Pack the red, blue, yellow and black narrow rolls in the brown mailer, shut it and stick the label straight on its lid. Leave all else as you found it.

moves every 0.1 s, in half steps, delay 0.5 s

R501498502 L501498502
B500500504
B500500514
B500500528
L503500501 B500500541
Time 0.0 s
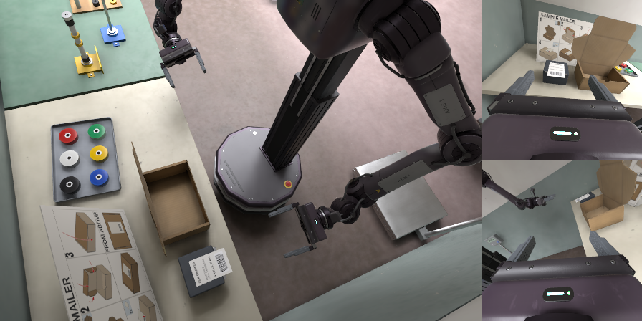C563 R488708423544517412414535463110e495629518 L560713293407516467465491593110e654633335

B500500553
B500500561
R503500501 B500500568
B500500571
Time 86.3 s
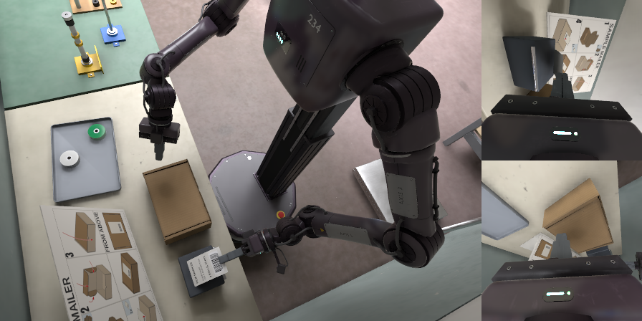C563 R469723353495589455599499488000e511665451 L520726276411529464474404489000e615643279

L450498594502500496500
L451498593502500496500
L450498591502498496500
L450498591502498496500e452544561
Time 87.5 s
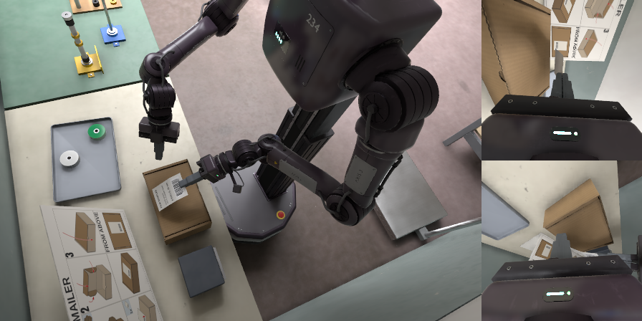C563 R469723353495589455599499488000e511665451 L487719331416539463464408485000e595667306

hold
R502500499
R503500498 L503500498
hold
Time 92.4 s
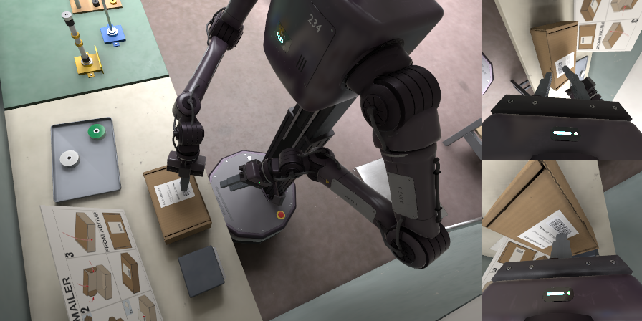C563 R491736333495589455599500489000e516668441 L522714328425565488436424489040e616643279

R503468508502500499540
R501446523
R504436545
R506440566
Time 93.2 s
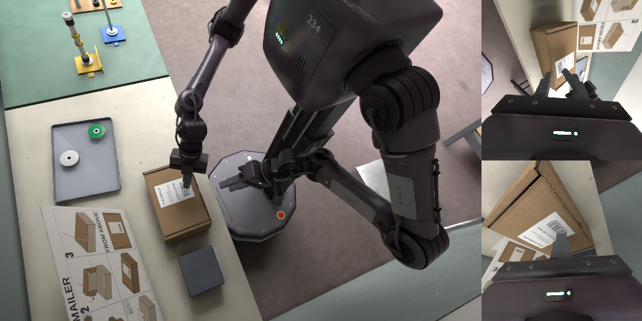C563 R492734334495589455599500489000e517668444 L522714328425565489436424489040e616643279

R506464578
R507474560
R505482540
R502490518
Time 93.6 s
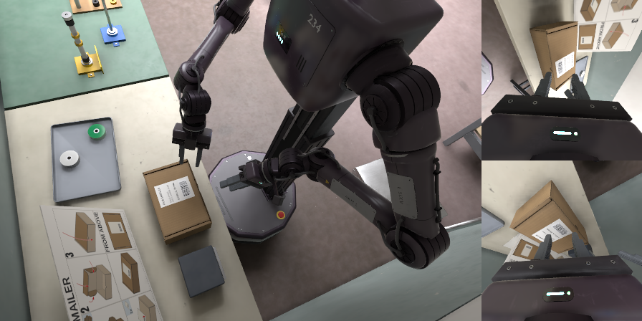C563 R493721352495589455599500489040e520665458 L522714328425565489436424489040e616643279

hold
L502500499
R503500501
hold
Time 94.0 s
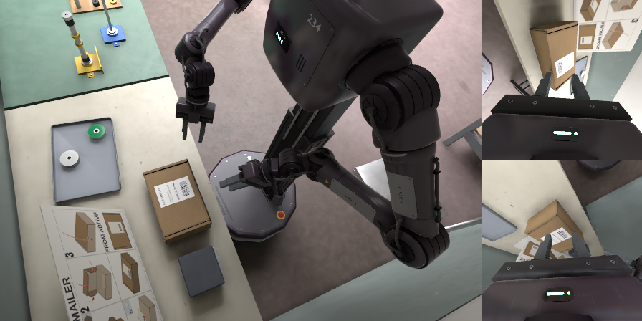C563 R495713368495589455599500489040e523658473 L522714328425565488436424489040e616643279

hold
hold
hold
hold
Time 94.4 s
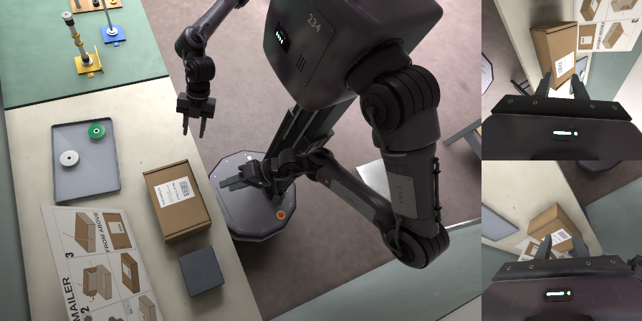C563 R495712370495589455599500489040e523656474 L522714328425565488436424489040e616643279

hold
hold
hold
hold
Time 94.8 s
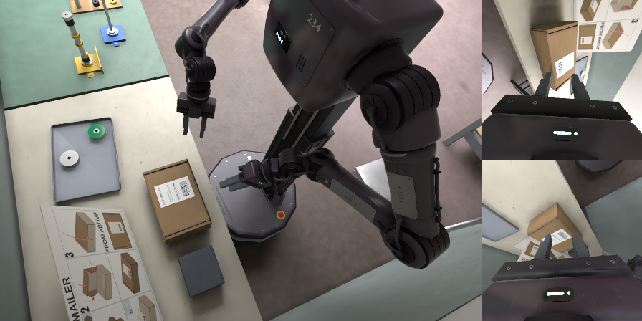C563 R495712370495589455599500489040e523656474 L522714328425565488436424489040e616643279

hold
hold
hold
hold
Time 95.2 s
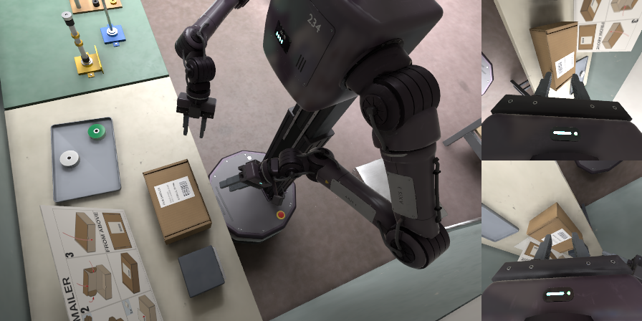C563 R495712370495589455599500489040e523656474 L522714328425565488436424489040e616643279

hold
hold
hold
hold
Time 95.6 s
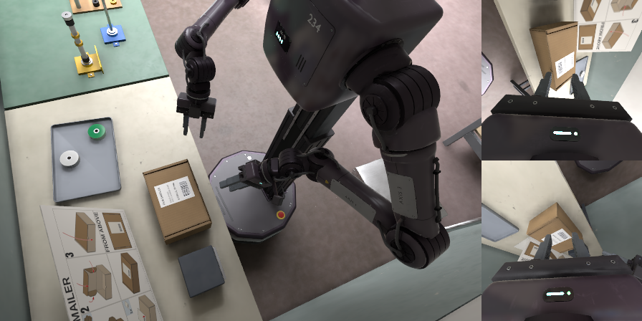C563 R495712370495589455599500489040e523656474 L522714328425565488436424489040e616643279

done
